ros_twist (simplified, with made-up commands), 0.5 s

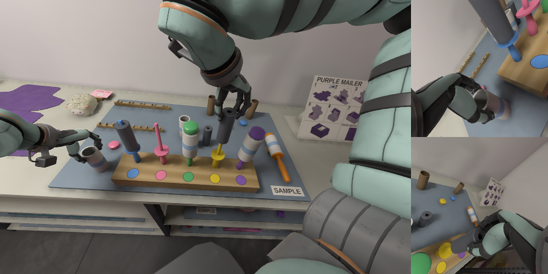R 365 -234 1107, -1 0 -100, 0 -100 0, 29, tips 13 18 104, 18 60 105, 3 60 105. L 555 113 920, 0 0 -100, -71 71 0, 40, tips 13 -11 105, 18 -64 106, 3 -64 105. Base. Head -29 37. Camera 171 -43 1305, 56 -39 -73, -48 -87 10

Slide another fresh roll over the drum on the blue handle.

right_twist: {linear: {x: 0.001, y: 0.000, z: -0.117}, angular: {x: 0.00, y: 0.00, z: 0.00}}
right_gripper: {position: 0.014}
right_thumb: {thumb_x: 0.000, thumb_y: 0.000, thumb_z: 0.000}
right_index: {index_x: 0.001, index_y: -0.003, index_z: 0.001}
right_middle: {middle_x: 0.000, middle_y: 0.000, middle_z: 0.000}
left_twist: {linear: {x: 0.000, y: 0.000, z: 0.000}, angular: {x: 0.00, y: 0.00, z: 0.00}}
left_gripper: {position: 0.025}
left_thumb: {thumb_x: 0.000, thumb_y: 0.000, thumb_z: 0.000}
left_index: {index_x: 0.000, index_y: 0.000, index_z: 0.000}
left_middle: {middle_x: 0.000, middle_y: 0.000, middle_z: 0.000}
cmd_vel: {linear: {x: 0.000, y: 0.000}, angular: {z: 0.000}}
head: {pan: 0.00, tilt: 0.00}
